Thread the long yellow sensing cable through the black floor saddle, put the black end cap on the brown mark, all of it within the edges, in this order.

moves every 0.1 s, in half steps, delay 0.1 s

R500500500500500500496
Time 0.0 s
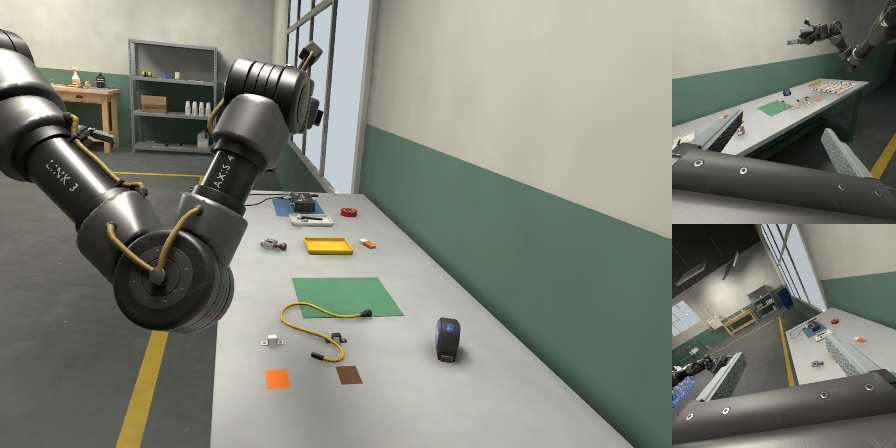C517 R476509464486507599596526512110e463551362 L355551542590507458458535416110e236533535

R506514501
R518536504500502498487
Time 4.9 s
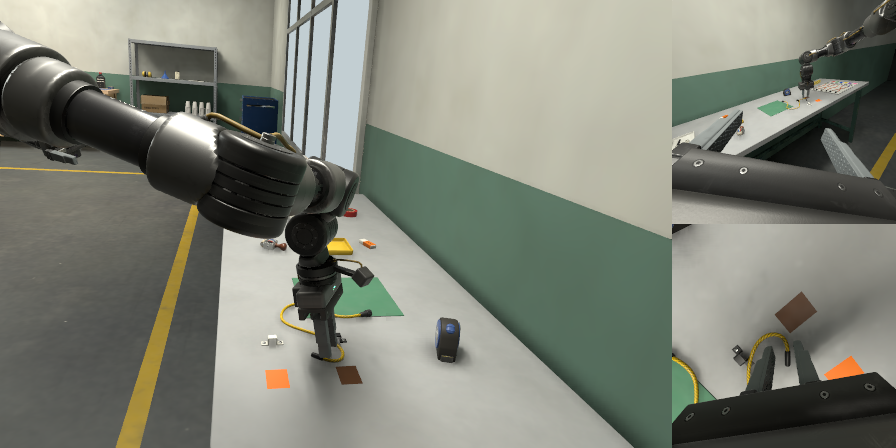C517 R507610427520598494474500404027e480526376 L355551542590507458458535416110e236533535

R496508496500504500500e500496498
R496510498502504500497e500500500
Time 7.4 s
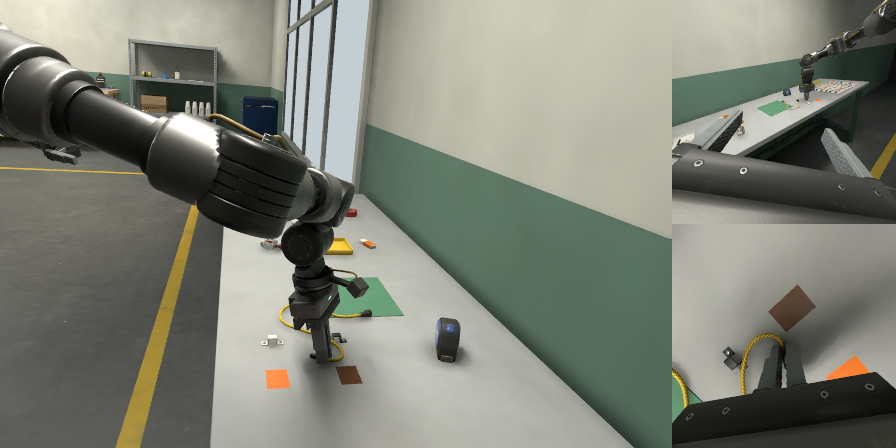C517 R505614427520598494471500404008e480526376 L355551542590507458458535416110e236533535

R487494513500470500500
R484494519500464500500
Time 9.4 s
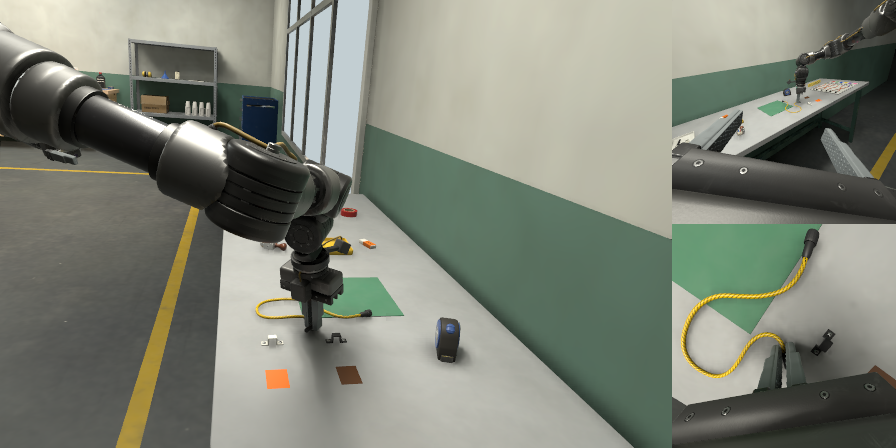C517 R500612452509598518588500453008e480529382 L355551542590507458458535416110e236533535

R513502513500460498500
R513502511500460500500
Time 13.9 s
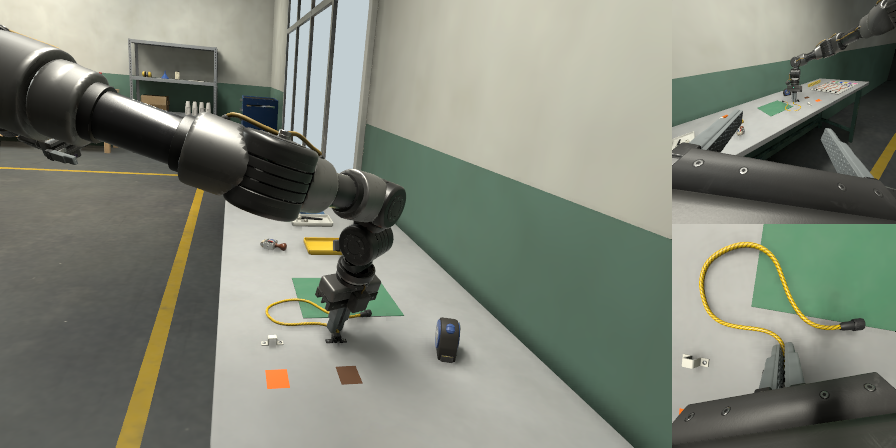C517 R510614454483595526583500556005e482527394 L355551542590507458458535416110e236533535

R500500500498502500500
R500500496498508500500
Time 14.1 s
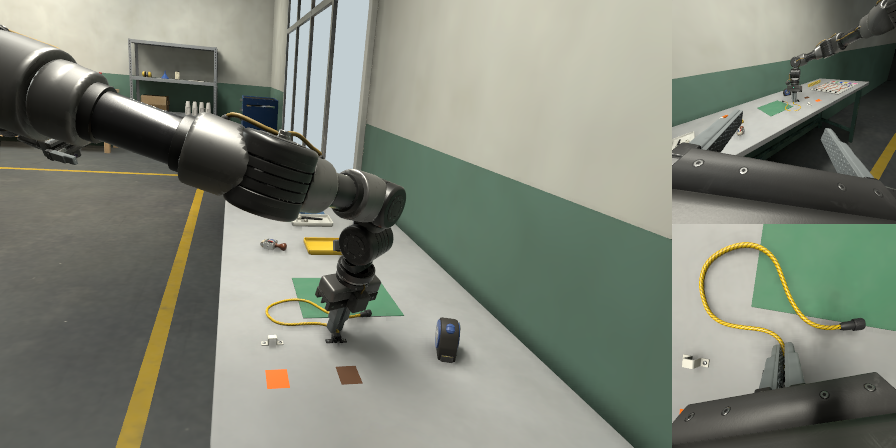C517 R510614454483595526583500556005e482527394 L355551542590507458458535416110e236533535

R501498492500514500500
R499498486500518500500
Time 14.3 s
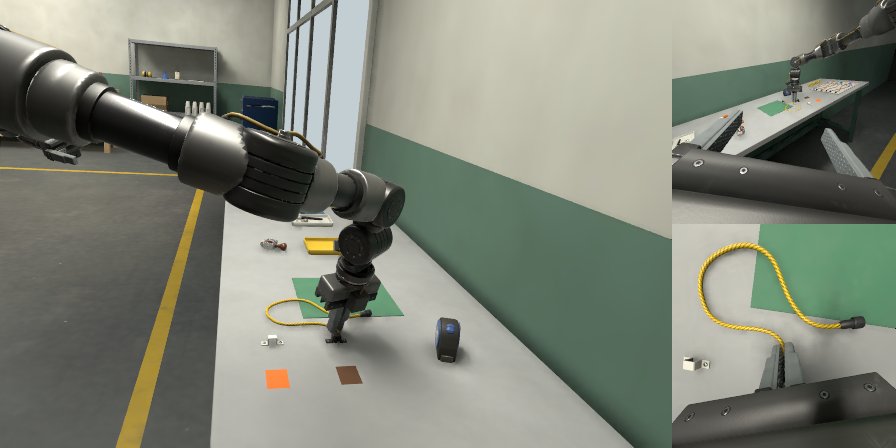C517 R510613454483595526585500553005e482527394 L355551542590507458458535416110e236533535

R500498482500520500500
R500500480500522500500
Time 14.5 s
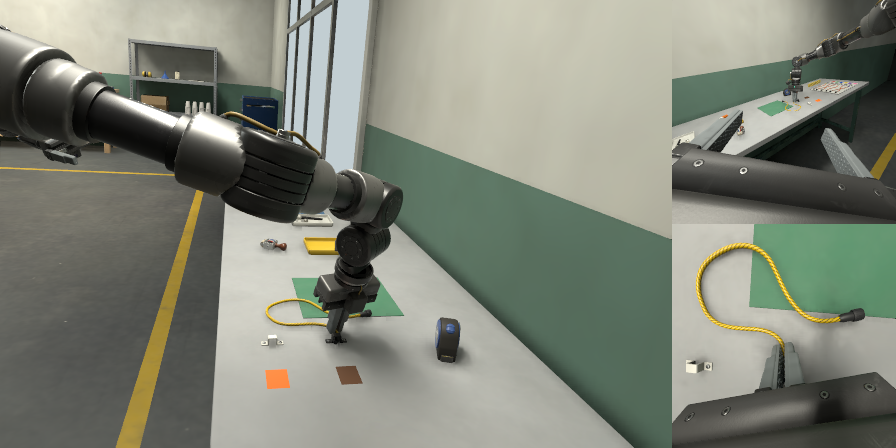C517 R509613452485595527588500547005e482526391 L355551542590507458458535416110e236533535

R499500486502520500500
R501500490500514500500
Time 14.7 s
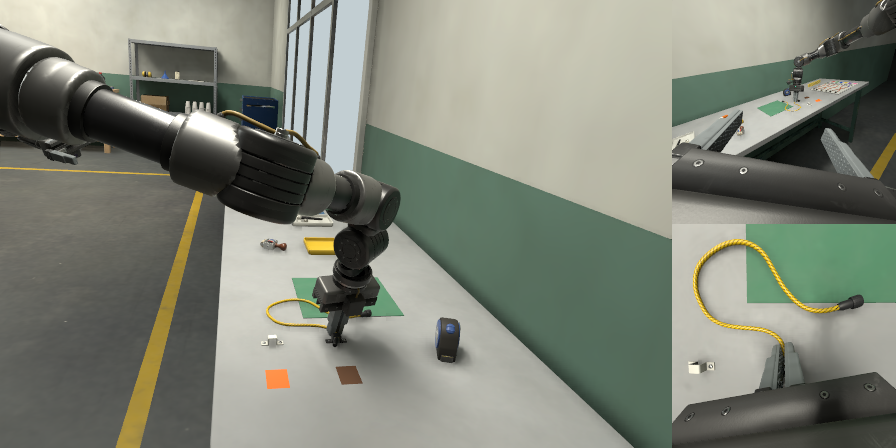C517 R510613450487595528592500540005e482526388 L355551542590507458458535416110e236533535

R501500494500506500510
R500500498500502500500
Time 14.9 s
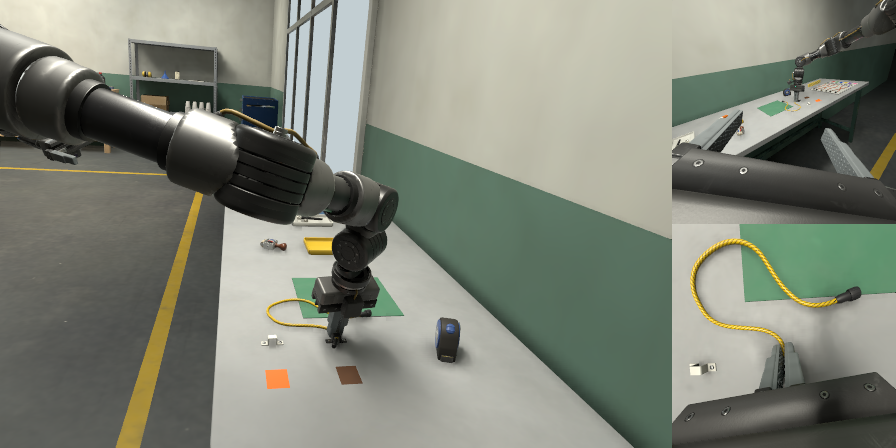C517 R510613450489595529593500536005e482525385 L355551542590507458458535416110e236533535

hold
hold
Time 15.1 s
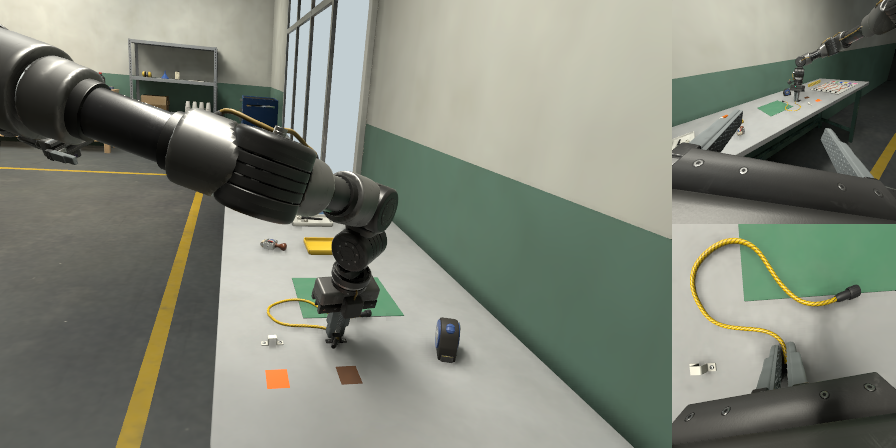C517 R510613449489595529593500536015e482525385 L355551542590507458458535416110e236533535

R500498500500502500514
R500488500502508500500
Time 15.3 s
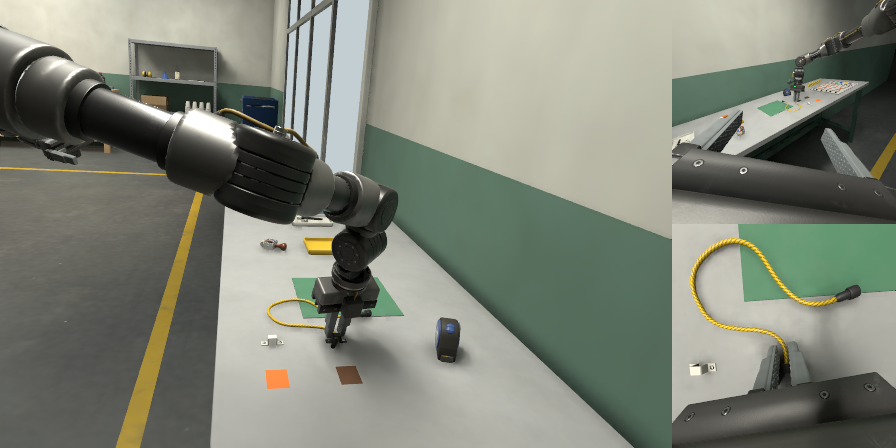C517 R510614449489595529593500536022e482525385 L355551542590507458458535416110e236533535

R500476498504514498509
R499470492506522499500
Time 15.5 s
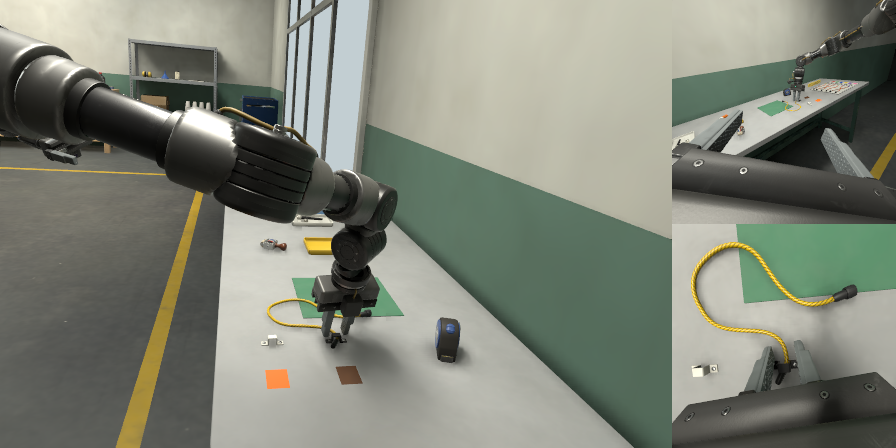C517 R510612449490595530595500533036e482524384 L355551542590507458458535416110e236533535

R497472488508530499500
R497478486508534499500
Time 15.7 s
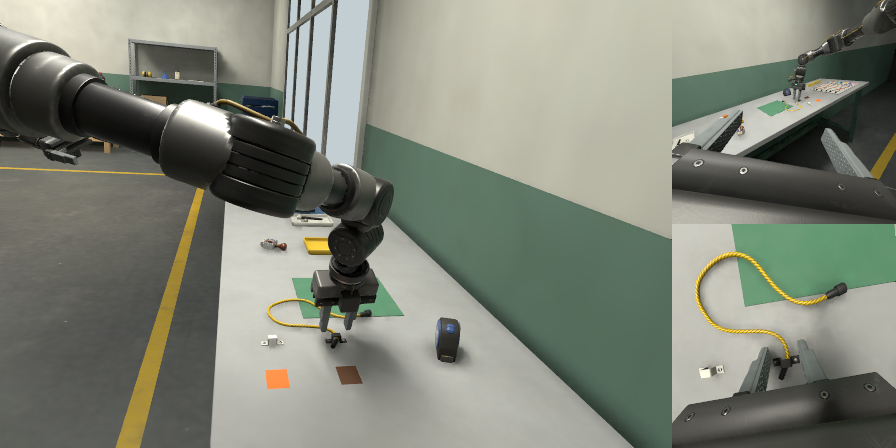C517 R510609449493594533597499524038e482522380 L355551542590507458458535416110e236533535

R496484483508534501500
R496490483510534501500
